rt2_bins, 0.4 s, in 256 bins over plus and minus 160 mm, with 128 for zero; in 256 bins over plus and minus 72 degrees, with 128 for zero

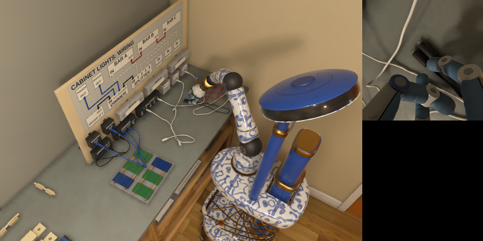R 581 -222 32, 53 22 -82, -76 -30 -58, 24, tips 0 29 102, 13 8 146, -14 8 147. Base. Camera -140 899 1360, 38 -54 -76, -82 -57 0

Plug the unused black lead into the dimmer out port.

0 132 130 115 128 128 128 212 128 128 128 129 129 129 128 128 128 128 128 128
